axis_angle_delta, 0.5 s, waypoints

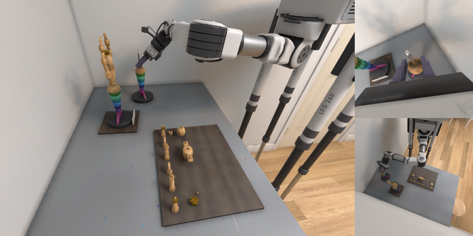R 678 -431 197, 62 -34 -71, -47 -88 1, 36. Base. Camera 867 400 495, -35 -72 -60, -91 42 3

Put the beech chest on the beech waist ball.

position: -1.0 0.6 1.2; rotation: 0.38 0.77 -0.51 0.4; gripper: 4.7
base: 0.0 0.0 0.0
